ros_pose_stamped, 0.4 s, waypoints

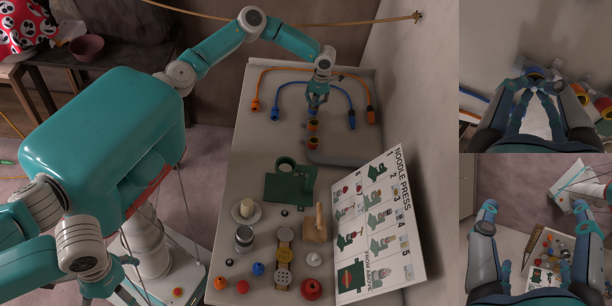R 327 -329 376, 0 0 -100, 0 100 0, 126, tips 0 -73 123, 72 0 123, 0 72 123, -72 0 123. L 379 679 88, 1 0 -100, 100 6 1, 9, tips 0 8 123, 11 0 123, 0 -14 124, -11 0 122. Base. Camera 659 -439 1147, -32 54 -78, 85 52 1
right_pose: {position: {x: 0.3269, y: -0.3291, z: 0.3758}, orientation: {x: 0.000, y: -1.000, z: 0.000, w: 0.001}}
right_gripper: {position: 0.1261}
right_thumb: {thumb_x: 0.0000, thumb_y: -0.0726, thumb_z: 0.1232}
right_index: {index_x: 0.0724, index_y: 0.0000, index_z: 0.1233}
right_middle: {middle_x: 0.0000, middle_y: 0.0724, middle_z: 0.1233}
right_ring: {ring_x: -0.0724, ring_y: 0.0000, ring_z: 0.1233}
left_pose: {position: {x: 0.3789, y: 0.6787, z: 0.0880}, orientation: {x: 0.686, y: 0.728, z: 0.002, w: 0.005}}
left_gripper: {position: 0.0085}
left_thumb: {thumb_x: 0.0000, thumb_y: 0.0083, thumb_z: 0.1229}
left_index: {index_x: 0.0115, index_y: 0.0000, index_z: 0.1228}
left_middle: {middle_x: 0.0000, middle_y: -0.0136, middle_z: 0.1235}
left_ring: {ring_x: -0.0108, ring_y: 0.0000, ring_z: 0.1223}
base: {forward: 0.0000, left: 0.0000, turn_left: 0.000}

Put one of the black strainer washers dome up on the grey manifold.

right_pose: {position: {x: 0.3269, y: -0.3291, z: 0.3757}, orientation: {x: 0.000, y: -1.000, z: 0.000, w: 0.001}}
right_middle: {middle_x: 0.0000, middle_y: 0.0723, middle_z: 0.1233}
left_pose: {position: {x: 0.3789, y: 0.6786, z: 0.0860}, orientation: {x: 0.686, y: 0.728, z: 0.002, w: 0.005}}
left_gripper: {position: 0.0000}
left_thumb: {thumb_x: 0.0000, thumb_y: 0.0063, thumb_z: 0.1229}
left_index: {index_x: 0.0094, index_y: 0.0000, index_z: 0.1218}
left_middle: {middle_x: 0.0000, middle_y: -0.0105, middle_z: 0.1225}
left_ring: {ring_x: -0.0089, ring_y: 0.0000, ring_z: 0.1215}
